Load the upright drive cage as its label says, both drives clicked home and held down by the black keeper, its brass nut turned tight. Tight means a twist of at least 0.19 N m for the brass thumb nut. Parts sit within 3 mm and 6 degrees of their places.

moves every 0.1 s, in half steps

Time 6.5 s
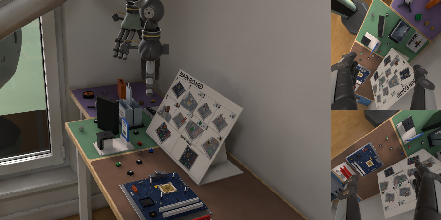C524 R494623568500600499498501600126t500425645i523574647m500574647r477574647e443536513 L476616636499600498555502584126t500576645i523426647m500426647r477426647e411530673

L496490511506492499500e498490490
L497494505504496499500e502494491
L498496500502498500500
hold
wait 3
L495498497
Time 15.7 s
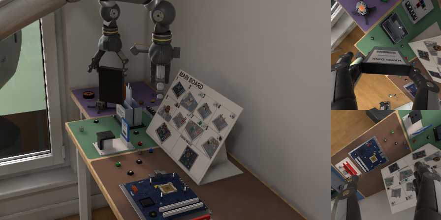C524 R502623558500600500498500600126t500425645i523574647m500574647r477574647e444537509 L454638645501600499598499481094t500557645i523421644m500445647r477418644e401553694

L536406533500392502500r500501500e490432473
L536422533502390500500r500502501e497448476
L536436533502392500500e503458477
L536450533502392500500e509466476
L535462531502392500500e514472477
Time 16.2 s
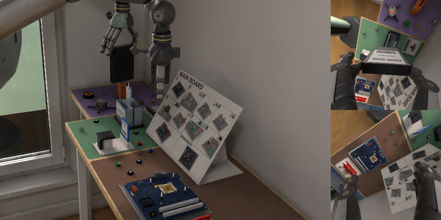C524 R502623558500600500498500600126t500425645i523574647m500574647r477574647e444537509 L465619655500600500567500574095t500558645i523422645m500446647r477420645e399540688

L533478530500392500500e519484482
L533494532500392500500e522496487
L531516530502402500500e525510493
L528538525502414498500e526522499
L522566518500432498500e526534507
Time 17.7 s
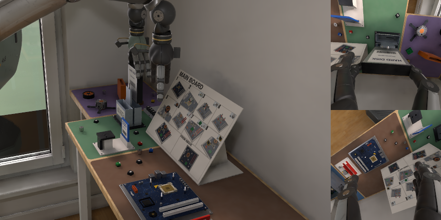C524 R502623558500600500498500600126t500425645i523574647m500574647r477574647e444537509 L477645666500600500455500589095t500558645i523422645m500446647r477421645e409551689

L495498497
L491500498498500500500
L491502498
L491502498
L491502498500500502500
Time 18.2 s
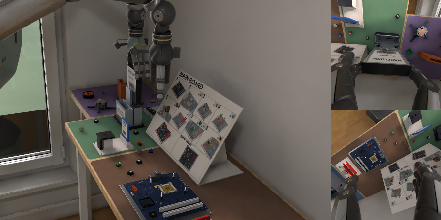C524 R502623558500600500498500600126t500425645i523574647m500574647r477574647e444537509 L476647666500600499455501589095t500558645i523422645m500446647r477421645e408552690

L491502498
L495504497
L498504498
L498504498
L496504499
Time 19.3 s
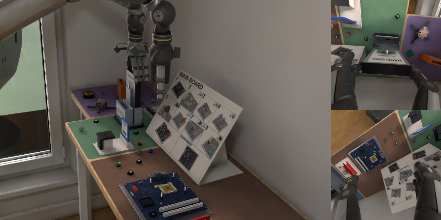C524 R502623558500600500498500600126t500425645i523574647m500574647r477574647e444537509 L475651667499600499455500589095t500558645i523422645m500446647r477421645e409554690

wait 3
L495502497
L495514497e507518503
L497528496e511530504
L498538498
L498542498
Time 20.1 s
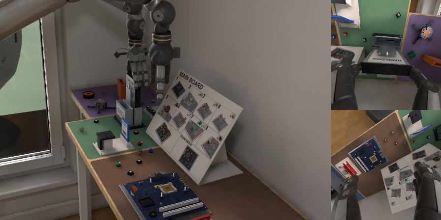C524 R502623558500600500498500600126t500425645i523574647m500574647r477574647e444537509 L475658667498600499455500589095t500558645i523422645m500446647r477421645e410559691

L497540496e513534501
L497532496
L497528496t500470499m500546493
L497518496t500490501m500516501
L497508496t500501500m500499500
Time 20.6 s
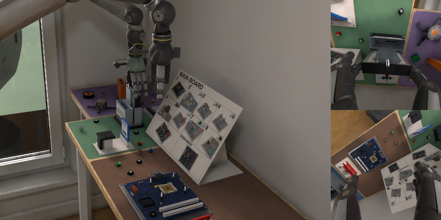C524 R502623558500600500498500600126t500425645i523574647m500574647r477574647e444537509 L475668666498600499454500589095t500558645i523422645m500445647r477421645e412565691

L498500498
Lm500499500
Lt500500501
Lt500502500m500498500
Lt500506500i500492496m500493500r500492496
L497496496t500507500i500486492r500486492e500508502
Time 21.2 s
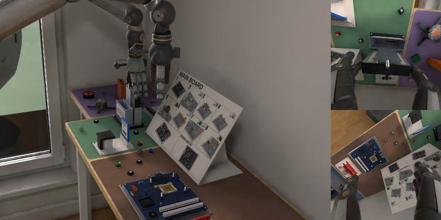C524 R502623558500600500498500600126t500425645i523574647m500574647r477574647e444537509 L475668666499600499454500589103t500562645i523421645m500441647r477420644e412566691

L497488496t500504500i500484491m500495500r500486492e500508502
L498480498t500501500i500487491m500499500r500489492e498504502
L498474498i500488491r500492494e500500500
L497472496t500499500i500492493e500490498
L502472489i500493495r500494495
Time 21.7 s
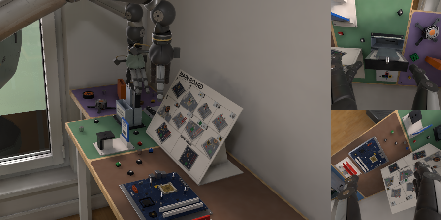C524 R502623558500600500498500600126t500425645i523574647m500574647r477574647e444537509 L475664666499600499454500589112t500566645i523401632m500437647r477405636e411566692

L508474478r500496496
L516482462r500496497
L522492450r500496497
L521500453r500497497
L515504462r500496496
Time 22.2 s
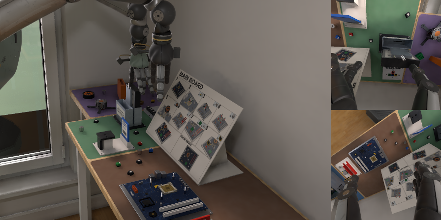C524 R502623558500600500498500600126t500425645i523574647m500574647r477574647e444537509 L479660657498600499454500589111t500565645i523398629m500437647r477401633e418563687

L508510478r500496497
L500516492
L499518494
L499524494
L499528494t500496501
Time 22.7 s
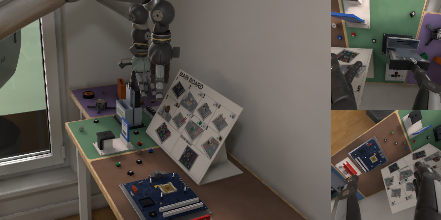C524 R502622558500600500498500600126t500425645i523574647m500574647r477574647e444537509 L481663653498600501454498589116t500570644i523398629m500437647r477397629e422564685

L499528496t500493502
L496526501t500491502
Lt500488503
Lt500486504
Lt500484504
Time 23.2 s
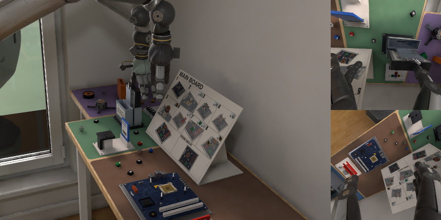C524 R502623557500600500498500600126t500425645i523574647m500574647r477574647e444537509 L482664652497600504454495589119t500573642i523398629m500437647r477397629e424564682

L495518503t500483505
L495508503t500482505
L495494503t500481505
L495474503t500481505
L493452508491502494500t500485504m500498500e468480521
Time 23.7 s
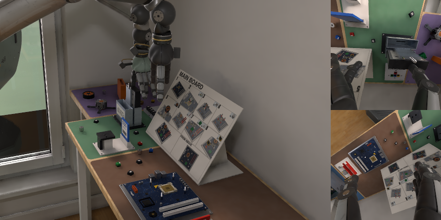C524 R503623558500600500498500600126t500425645i523574647m500574647r477574647e444537510 L481662654497600502454497589106t500560646i523398629m500437647r477397629e422564684

L484444530495504495500t500500501
L474448559499504494500t500510498
L465466587502506491500t500511497
L460478611504508491500t500509498
L458492619504508491500
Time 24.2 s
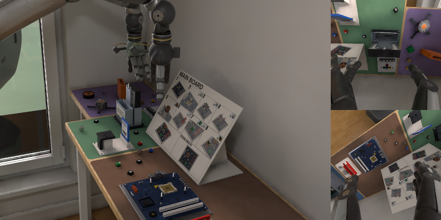C524 R502623558500600500498500600126t500425645i523574647m500574647r477574647e444537509 L475651672504600501459501591112t500564646i523398629m500435647r477397629e404563695

L458502621504510491500t500503499
L458510619504510491500
L459516615504508491500
L459528615506508491500
L460538613506508491500
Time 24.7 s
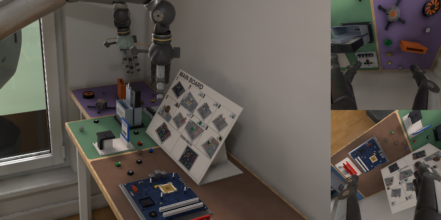C524 R502623558500600500498500600126t500425645i523574647m500574647r477574647e444537509 L463655706513599503467501594115t500567645i523398629m500435647r477397629e382576704

L461550608504508491500
L466560599504508491500
L474566573505506493500
L482564543503502495500
L492548518
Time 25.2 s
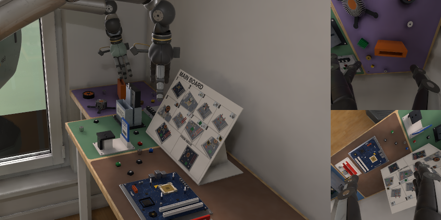C524 R502623558500600500498500600126t500425645i523574647m500574647r477574647e444537509 L455672729519598505473500596115t500567645i523398629m500435647r477397629e372583706

L496530503
L497512496
L497502496
hold
hold
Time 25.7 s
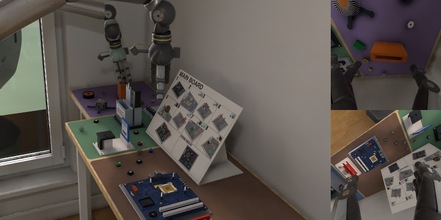C524 R502623558500600500498500600126t500425645i523574647m500574647r477574647e444537509 L455676730520598506473500596115t500567645i523398629m500435647r477397629e373583706

hold
hold
L502496498
hold
hold
hold
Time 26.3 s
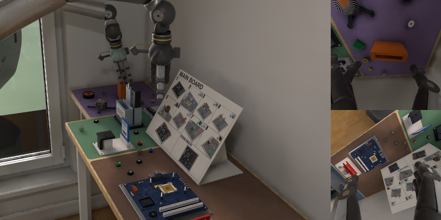C524 R502623558500600500498500600126t500425645i523574647m500574647r477574647e444537509 L455676730520598506473500596115t500567645i523398629m500435647r477397629e373583705

L494508501
L491520504
L491528504
L492528502t500497500m500501500
L494522499t500494500m500505500
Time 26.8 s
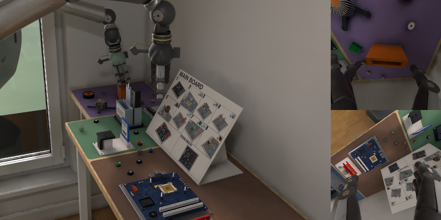C524 R502623558500600500498500600126t500425645i523574647m500574647r477574647e444537509 L454682731520598506473500596115t500567645i523398629m500435647r477397629e374584705

L498514498500502498500
L498506498m500505500
Lt500498500m500504500
Lm500505500
Lt500498500m500505500
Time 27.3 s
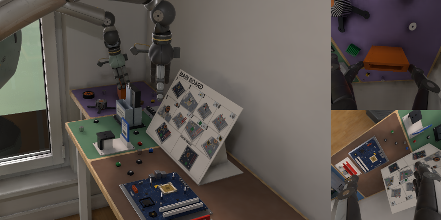C524 R502623558500600500498500600126t500425645i523574647m500574647r477574647e444537509 L454684731520598505474500596101t500561645i523398629m500443647r477397629e374584705

Lt500497500m500505500
Lt500496500m500500499
Lt500497501m500506501r500501501
Lt500491501i500505504m500517501r500505504
Lt500485502i500506505m500528500r500506505
Lt500483501i500506505m500528499r500506505
Lt500480501i500506505m500528499r500506505
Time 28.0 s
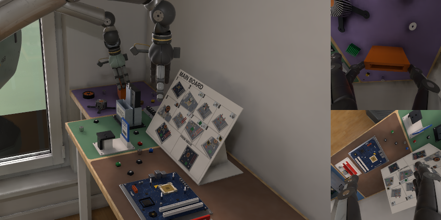C524 R502623558500600500498500600126t500425645i523574647m500574647r477574647e444537509 L454684731520598505473500596096t500560645i523403634m500446647r477403634e374584705

Li500506505r500506505
Li500507505r500507505
Li500507504r500507505
hold
Li500506504r500504503
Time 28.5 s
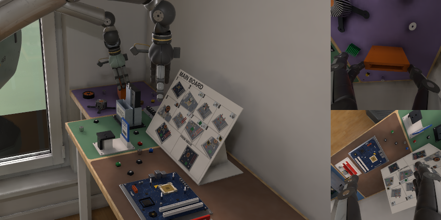C524 R502623558500600500498500600126t500425645i523574647m500574647r477574647e444537509 L454684732520598505473500596096t500559645i523412640m500446647r477411640e374584705

Li500507504r500502501
hold
Li500503502r500499499
Li500503501
hold
Li500501500
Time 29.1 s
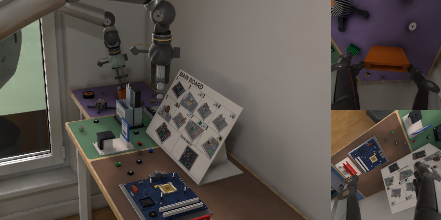C524 R502623558500600500498500600126t500425645i523574647m500574647r477574647e444537509 L454684731520598505473500596096t500559645i523420644m500446647r477416643e374584705

Li500502501
hold
hold
Le504504499
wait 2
L497498496
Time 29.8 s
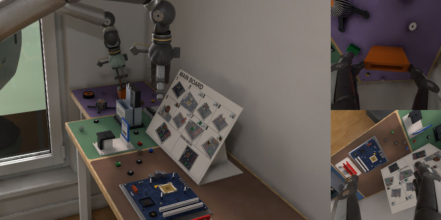C524 R502623558500600500498500600126t500425645i523574647m500574647r477574647e444537509 L454684732520598505473500596096t500559645i523422645m500446647r477416643e374585705

L497498496
hold
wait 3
Le510494498
Le510494498
Le508496498
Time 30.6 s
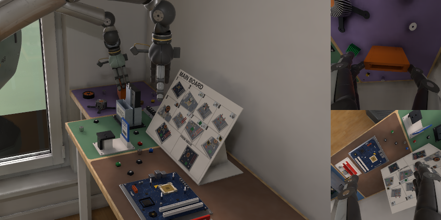C524 R502623558500600500498500600126t500425645i523574647m500574647r477574647e444537509 L454685731520598505473500596096t500559645i523422645m500446647r477416643e374584705

Le508498498
Le508498498
Le508500498
Le508500498
Le508498498
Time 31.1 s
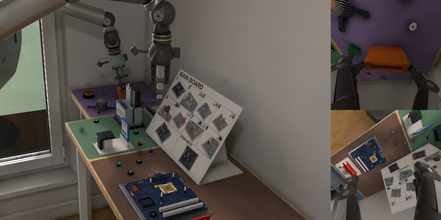C524 R502623558500600500498500600126t500425645i523574647m500574647r477574647e444537509 L454685731520598505473500596096t500559645i523422645m500446647r477416643e374584705

Le508498498
Le508500498
Le508500498
Le508498498
L498494498e506498499
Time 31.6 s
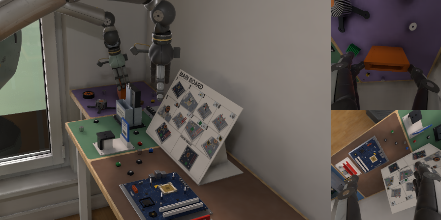C524 R502623558500600500498500600126t500425645i523574647m500574647r477574647e444537509 L454684731520598505473500596096t500559645i523422645m500446647r477416643e374584705

L498484498e502498500
L497468495e496498501
L498448482500498500500e490496500
L500430463500496500500e488494502
L506414440500494500500e490492502
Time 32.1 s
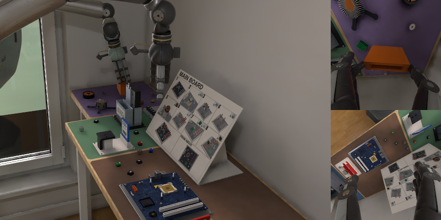C524 R502623558500600500498500600126t500425645i523574647m500574647r477574647e444537509 L454672726520598506471501596096t500559645i523422645m500446647r477416643e370584706

L508404423500494502500e498490502
L510400412500494502500e510488500
L511402406500494500500e520486500
Re502504508 L510408402498492500500e526464499
Re502504508 L511414396498492502500e533394491
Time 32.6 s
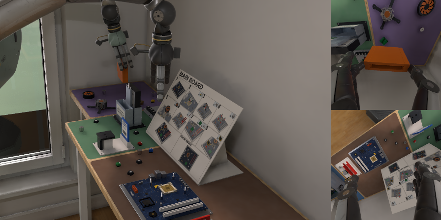C524 R502623558500600500498500600126t500425645i523574647m500574647r477574647e445537509 L457650705521597506466501594096t500559645i523422645m500446647r477416643e370581706

Re502504508 L511412377499490504500e544272458
L518392343499488504500e560246444
L535372296503490505500e595222429
L559358244508496507500
L581376203510504510500
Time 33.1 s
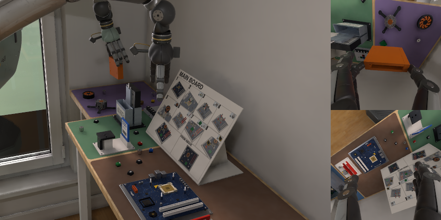C524 R502623558500600500498500600126t500425645i523574647m500574647r477574647e444537509 L449645707524597505449508586096t500559645i523422645m500446647r477416643e360574705

L600416170511514512500
L612482149509522514500
L617550142
L610614148
L599658162e801430424
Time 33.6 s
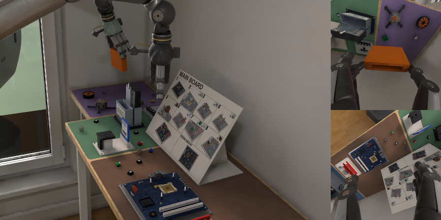C524 R502623558500600500498500600126t500425645i523574647m500574647r477574647e444537509 L455636699524595518442500582096t500559645i523422645m500446647r477416643e365551700

L577678187e777476436
L556678221
L532656264
hold
hold
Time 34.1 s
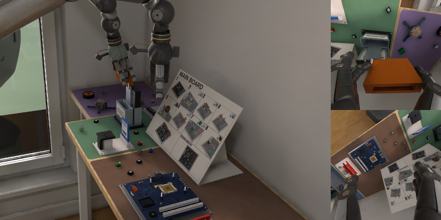C524 R502622559500600500498500600126t500425645i523574647m500574647r477574647e445537509 L462654670519597514453496588087t500569641i523422645m500465647r477415643e395545693

L506496501500500500500t500467506i500501500 B500500500
L505496503
hold
hold
hold
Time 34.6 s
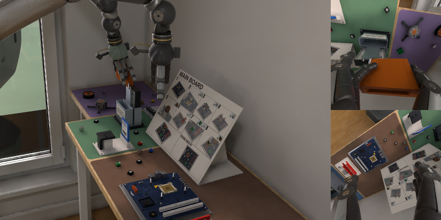C524 R502623558500600500498500600126t500425645i523574647m500574647r477574647e445537509 L462653672516597517452493587074t500564644i523423645m500473646r477415643e396544692

Lt500476502
L507498494
R501500494 L505496495
hold
L503496495
